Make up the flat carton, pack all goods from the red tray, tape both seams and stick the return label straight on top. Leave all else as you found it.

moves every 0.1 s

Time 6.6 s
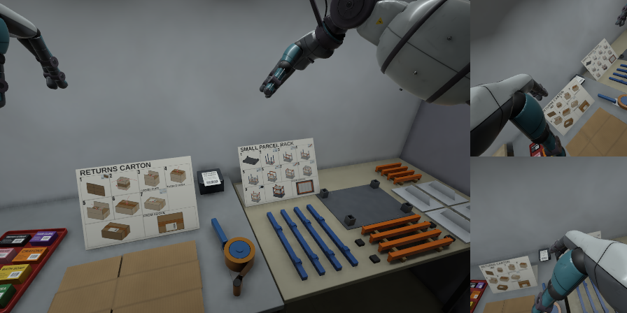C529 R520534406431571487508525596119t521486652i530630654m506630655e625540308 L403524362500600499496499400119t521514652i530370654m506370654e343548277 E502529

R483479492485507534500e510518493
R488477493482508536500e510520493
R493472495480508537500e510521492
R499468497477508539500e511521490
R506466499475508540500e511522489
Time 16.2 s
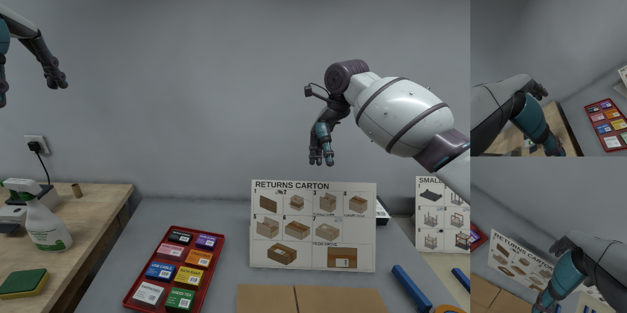C529 R567590407498587450504550587119t521486652i530630654m506630654e615565314 L403524362500600500496500400119t521514652i530370654m506370654e343548277 E502529

hold
hold
E494512
E482536
E468563
E461577
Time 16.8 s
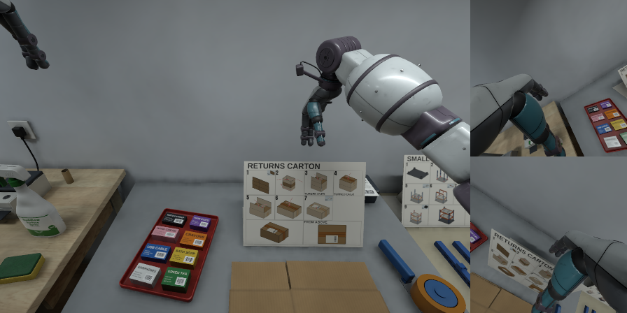C535 R557588411501587450500550587119t521486652i530630654m506630654e610563320 L396522358500600500501500400119t521514652i530370654m506370654e341545269 E499535

E466567
hold
hold
hold
hold
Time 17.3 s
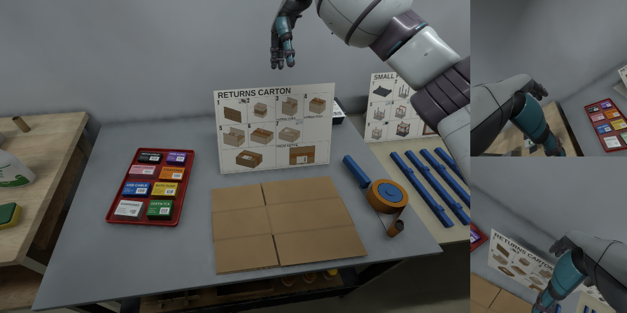C548 R535583419506587451489550586119t521486652i530630654m506630654e598558335 L382517347501600500513500401119t521514652i530370654m506370654e337540253 E493548

hold
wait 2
R501524508t500503501i500497501m500497500
R502544515t500506501i500494501m500493500
R502540513499501500500t500509501i500491501m500491500
R501515507t500510500i500491500m500490500
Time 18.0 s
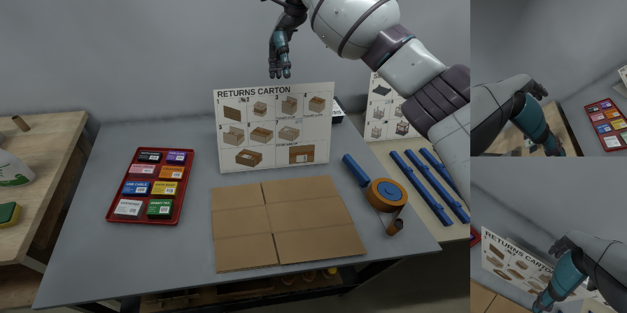C548 R535595423506586450490551586110t522493653i530622655m506624654e596562335 L382517347500600500513500401119t521514652i530370654m506370654e337540253 E492549

Rt500510500i500491500m500490500
Rt500510500i500490500m500489500
Rt500510500i500490500m500489500
Rt500511500i500489500m500489500
Rt500511500i500490500m500489500
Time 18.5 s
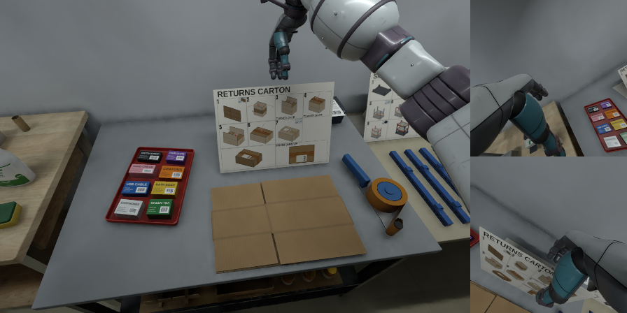C548 R536595424506587450490550586077t522509653i530606655m506606654e596563336 L382517347501600500513500401119t521514652i530370654m506370654e337540253 E492549

Rt500511500i500490500m500489500
Rt500510500i500490500m500489500
Rt500509500i500489500m500490500
Rt500508500i500495500m500495500
Rt500502500i500496500m500497500
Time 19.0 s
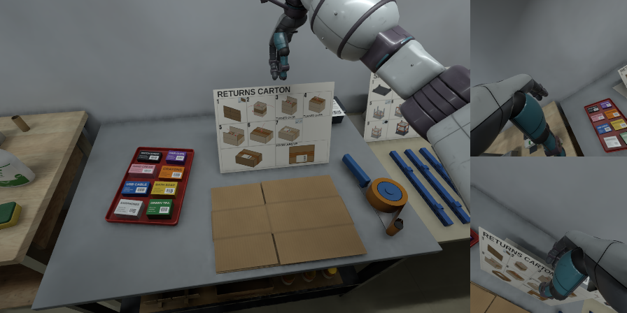C548 R536595424506587450490550586046t522524653i530590655m506590654e596563335 L382517347501600500513500401119t521514652i530370654m506370654e337540253 E492549

Rt500502500
R500503502t500503499i500495499m500498499
R499512506t500501500i500497500m500498500
R498520508t500503500i500495500m500495500
R498523507t500506500i500496500m500492500
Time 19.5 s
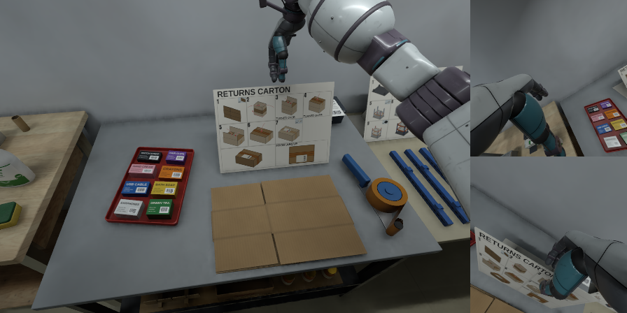C548 R535600426506586450490550586039t522527653i530586655m506587654e595564336 L382517347500600500513500401119t521514652i530370654m506370654e337540253 E492549

R499521503t500509500i500494500m500495500
R500519496t500504500m500496500
R502518491t500503500i500497500m500497500
R502516490t500502500i500497500m500499500e512508493
R501514492t501513497i500491498m500496499
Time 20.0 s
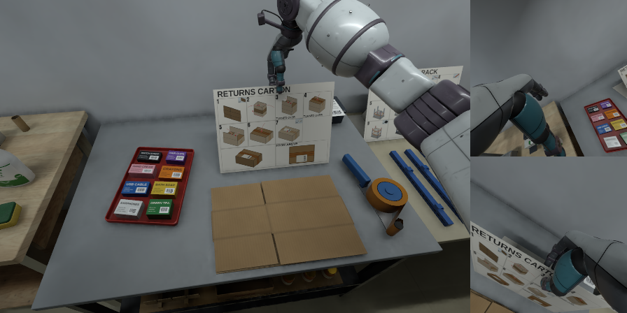C548 R535609424506587450490550586024t522535653i530579655m506580654e597569334 L382517347501600500513500401119t521514652i530370654m506370654e337540253 E492549

R501509495t499500500i501500500m500499500
Rt499498501m500500501
Ri500505501m500501501
hold
Rt500502500i500497500m500497500
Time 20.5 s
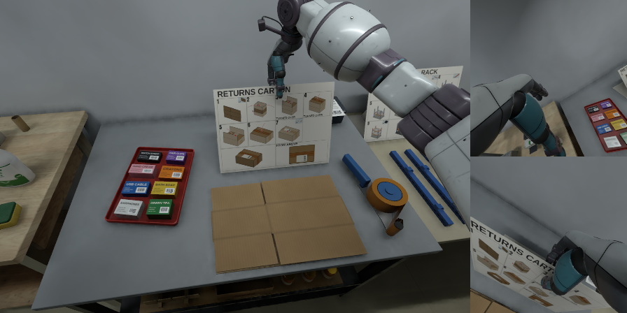C548 R536612423506587450490550586022t521536653i530579655m506579655e598570333 L382517347501600500513500401119t521514652i530370654m506370654e337540253 E492549

Rt500506500i500495500m500494500
Rt500506500i500495500
Rt500505500i500495500m500494500
Rt500505500i500494500m500494500
Rt500505500i500494500m500494500
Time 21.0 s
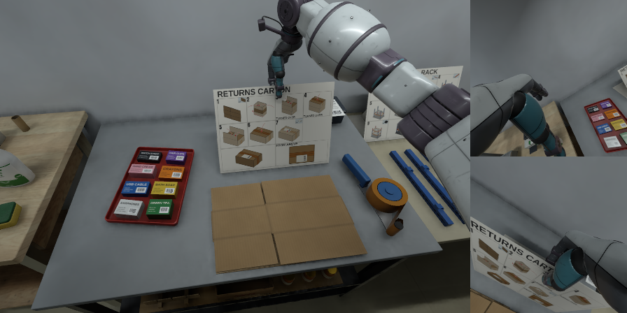C548 R536611423506587450490550586006t521544653i530570655m506570655e598570333 L382517347501600500513500401119t521514652i530370654m506370654e337540253 E492549

Rt500505500i500494500m500499500
Rt500505500i500495500m500500499
Rt500502499i500497499m500498499
Rt501512496i499491496m500494498
Rt502523491i499484493m500491496
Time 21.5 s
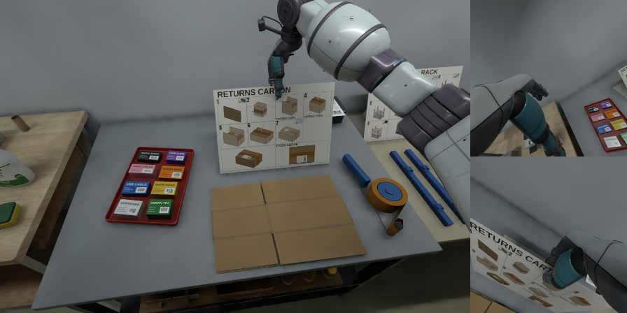C548 R536612422506587450490550586000t521548653i530566655m506567654e598570333 L382517347501600500513500401119t521514652i530370654m506370654e337540253 E492549

Rt503529487i499481491m501490495
hold
R500496500t503528488i499481491m501490495
R500486500t503527488
R499477502
R498473508
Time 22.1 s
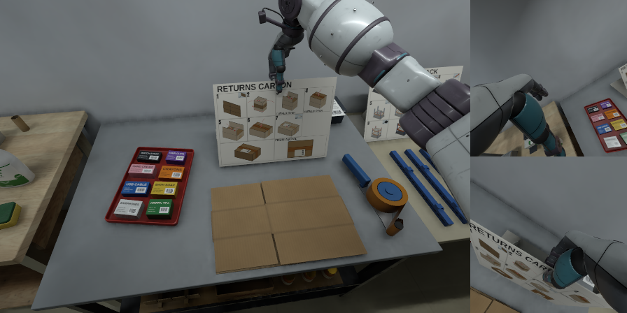C548 R536606423506587451490550586000t522549653i530566654m507567654e598568333 L382517347500600500513500401119t521514652i530370654m506370654e337540253 E492549

R497477517
R497482529
R496489537
R495497536
R496504528
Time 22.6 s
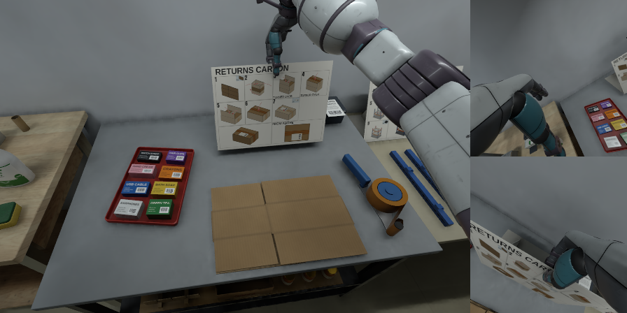C548 R534600438505586450490551586000t522549653i530566654m507567654e583558340 L382517347500600500513499401119t521514652i530370654m506370654e337540253 E492549

R498512515
R500516507
R501517504
R501514506
R499512507
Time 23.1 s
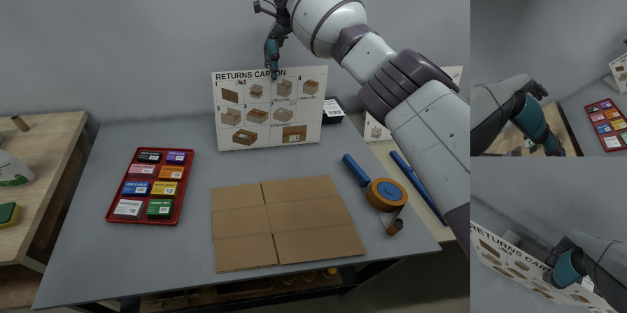C548 R534607442506587450490550586000t522549653i530566654m507567654e576559342 L382517347500600500513500401119t521514652i530370654m506370654e337540253 E492549

R498511508
R498510508
R499509508
R499506504
hold
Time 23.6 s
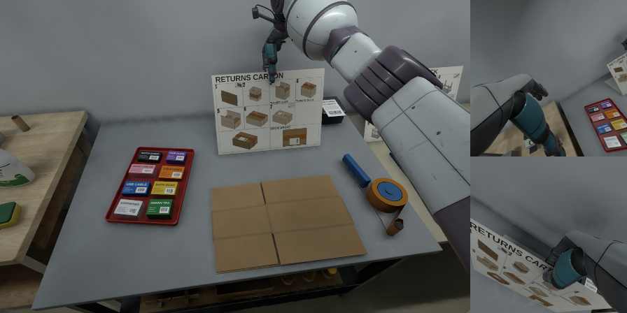C548 R533611446506586450490550586000t522549653i530566654m507567654e570558343 L382517347500600500513500401119t521514652i530370654m506370654e337540253 E492549

hold
hold
Rt502518493i499488495m500494497
Rt500504499i500497499m500498500
Rt500499500i500501500m500501500
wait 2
Rt500500499i500501500m500501500
Rt500497500i500503500m500504500
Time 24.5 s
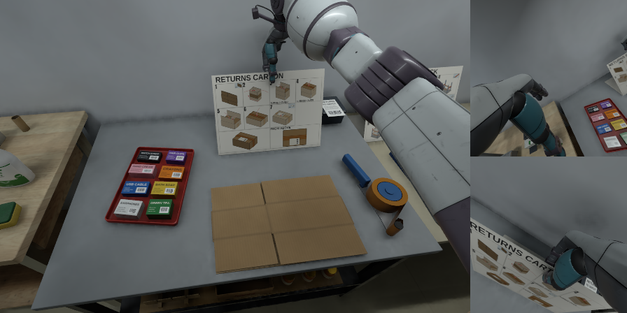C548 R533611446506587450490550586002t522546653i531569655m506569654e570558343 L382517347501600500513500401119t521514652i530370654m506370654e337540253 E492549

Rt500492500i500509500m500509500
Rt500489500i500511500m500511500
Rt500489500i499512500m500511500
Rt500490500i499510500m499510500
hold
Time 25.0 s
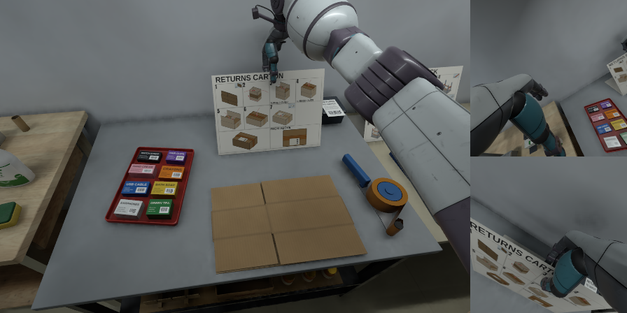C548 R533611446506587450490550586033t521532653i530584655m506585654e570558343 L382517347501600500513500401119t521514652i530370654m506370654e337540253 E492549

hold
hold
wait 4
R500497502
R499489507
R499479510
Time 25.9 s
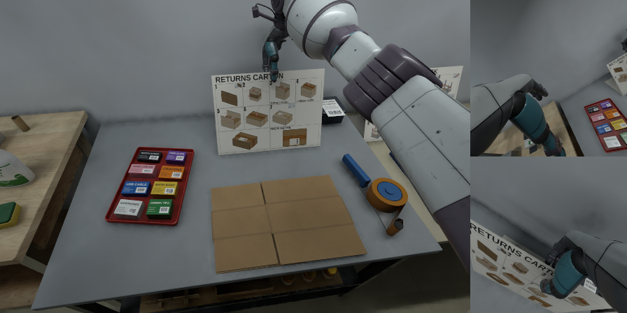C548 R533610447506587450490550586036t521530653i530586655m506587654e568556343 L382517347500600500513500401119t521514652i530370654m506370654e337540253 E492549

R498473507
R499470499
R501467488e525494498
R504468481
R505481486
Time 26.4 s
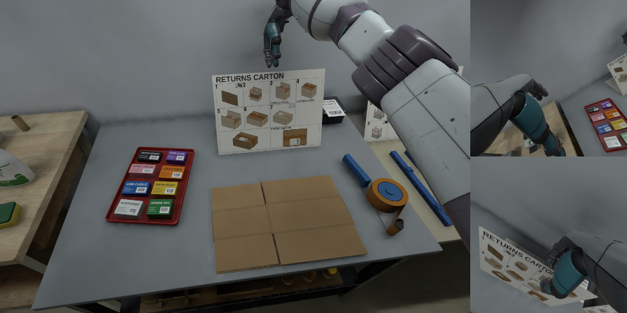C548 R533594444506587451490549586036t521530653i530586655m506587654e573550343 L382517347501600500513500401119t521514652i530370654m506370654e337540253 E492549

R502494494
hold
R498501501
hold
Rt500499500i500501500 L501499500t500499500i500501500m500501500
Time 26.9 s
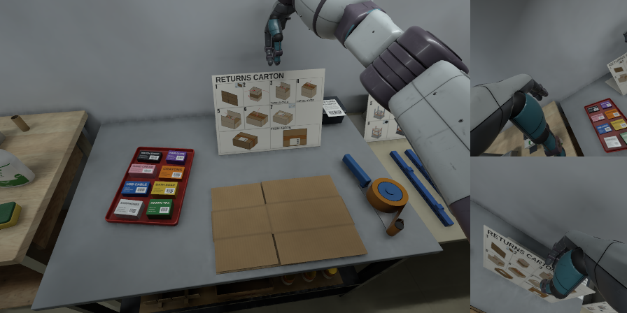C548 R533593443506587450490550586037t521530653i530586655m506587654e575550343 L382517347501600500513499401119t521514652i530370654m506370654e337540253 E492549

R511499491502500500500t500496500i500505500m500504500 L515483502t500496501i500504501m500504500
R523499479505500501500t500492500i500508500m500507500 L532463506500499500500t500493501i500507501m500508500
R535500469508501501500t500490500i500510500m500510500 L549452510500498500500t500491501i500509501m500510500
R542500464508502502500t500490500i500509500m500509500 L559456512500498501500t500490500i500509500m500510500e529468552
R545499459509502502500 L564469512500498501500t500490500i500509500m500510500e525460537
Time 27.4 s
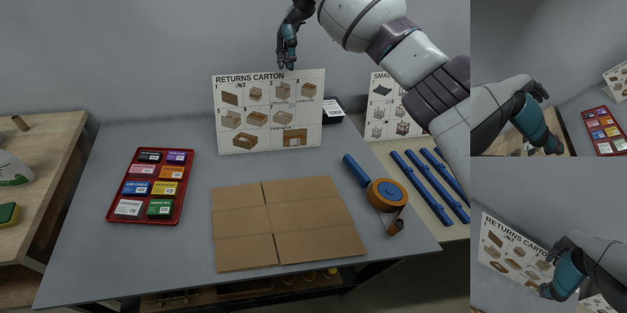C548 R544593433505591459491541591058t521519653i530597655m505597654e599560334 L398501351501600500515500401101t522503653i530382655m506381654e346531271 E492549

R545497455510502501500 L565483512500498501500t500490500i500510500m500510500e519454521
R546498451510501501500 L566494512500498500500t500490500i500510500m500511500e517450512
R548498450510501501500e571507445 L569498513501498500500t500489500i500510500m500511500e519448509
R548501453510502502500e566502442 L569504514501498499500t500498500i500499500m500501500e520448506
R546503457509502502500e559498442 L566509514501498499500t500491500i500505500m500502500e521453506
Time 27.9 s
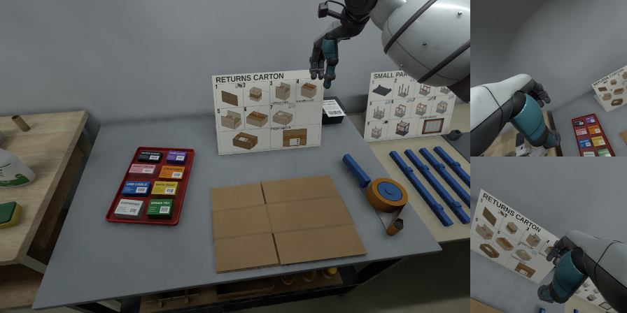C548 R568593411503598478493522597063t521516653i530600655m505599654e636566309 L432498358499600499519499402072t522488653i530395655m506396654e357506280 E492549

R540508461508501501500 L557519512501498499500t500499500i500502500m500502500e521473513
R533509466507501501500 L548527511501498499500t500497500i500503500m500505500e521490520
R526512473505501501500 L538538510t500499500i500501500m500501500
R521517478504500501500 L530547509500499499500t500487499i500508499m500503499
R516519484503500501500 L523554506t500499500i500501500m500502500
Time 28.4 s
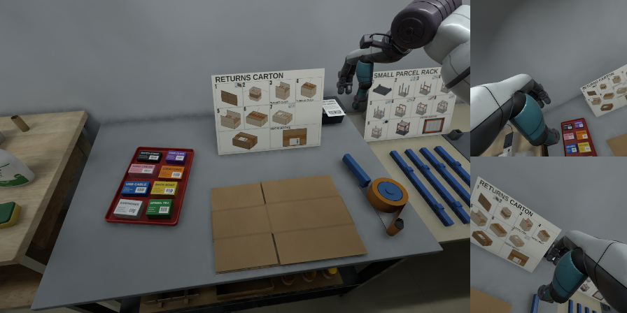C548 R585598395501600490494510599063t521516653i530600655m505600654e656563285 L456512362499600499522500402062t522482653i530400655m506399654e365500288 E492549

R512523488502500501500 L517562504i500501500e498525509
R508526492502500500500 L512569502i500498500e495529506
R506526495 L509571502e495530505
R504529494501500500500 L507575502500499499500e494534505
R505528495 L507573503e496533505
